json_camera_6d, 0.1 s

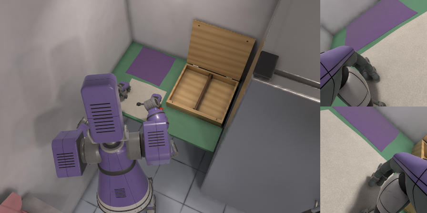R -36 -10 1911, 2 48 88, 26 -85 46, 50, tips 15 14 125, 24 72 125, 6 86 125, -10 40 66. L -229 -89 1958, 2 47 88, -36 83 -43, 47, tips 15 -16 125, 24 -72 125, 6 -83 125, -10 -40 66. Base. Camera 1687, -2 -48 -88
{"right": {"position": [-0.036, -0.010, 1.911], "rotation": [-0.965, -0.223, 0.139, 0.262, -0.849, 0.460], "gripper": 0.050, "thumb": [0.015, 0.014, 0.125], "index": [0.024, 0.072, 0.125], "middle": [0.006, 0.086, 0.125], "ring": [-0.010, 0.040, 0.066]}, "left": {"position": [-0.229, -0.089, 1.958], "rotation": [0.933, 0.309, -0.185, -0.359, 0.827, -0.432], "gripper": 0.047, "thumb": [0.015, -0.016, 0.125], "index": [0.024, -0.072, 0.125], "middle": [0.006, -0.083, 0.125], "ring": [-0.010, -0.040, 0.066]}, "base": [0.000, 0.000, 0.000]}

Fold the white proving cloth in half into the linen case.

{"right": {"position": [-0.035, -0.009, 1.915], "rotation": [-0.965, -0.222, 0.141, 0.263, -0.848, 0.461], "gripper": 0.038, "thumb": [0.016, 0.023, 0.123], "index": [0.023, 0.068, 0.124], "middle": [0.006, 0.077, 0.124], "ring": [-0.010, 0.040, 0.064]}, "left": {"position": [-0.228, -0.088, 1.960], "rotation": [0.933, 0.306, -0.191, -0.360, 0.824, -0.437], "gripper": 0.031, "thumb": [0.016, -0.026, 0.123], "index": [0.023, -0.068, 0.124], "middle": [0.006, -0.071, 0.124], "ring": [-0.010, -0.040, 0.064]}, "base": [0.000, 0.000, 0.000]}
